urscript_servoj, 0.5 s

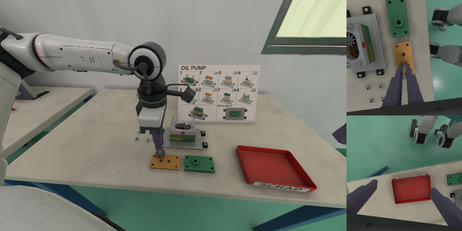R joints 145 47 -116 96 -52 103 -135, 400 -259 273, 0 1 -100, 0 100 1, 128. L joints 120 48 -104 123 -68 87 2, 355 176 113, 0 0 -100, -94 -34 0, 11. Torso joints 298. Base. Head 24 38. Camera 149 35 429, 72 32 -62, 40 -92 0
servoj([2.5384, 0.8172, -2.0298, 1.6795, -0.9091, 1.7934, -2.3543]) # right
rq_move(0) # right
servoj([2.1013, 0.8298, -1.8137, 2.1459, -1.1939, 1.5109, 0.0327]) # left
rq_move(233) # left
set_torso([0.298])
set_base([0.000, 0.000, 0.0000])
set_head([0.4136, 0.6683])

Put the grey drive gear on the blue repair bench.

servoj([2.0887, 0.8318, -1.8193, 2.1557, -1.2072, 1.5007, 0.0387]) # left
rq_move(255) # left
set_head([0.4123, 0.6673])
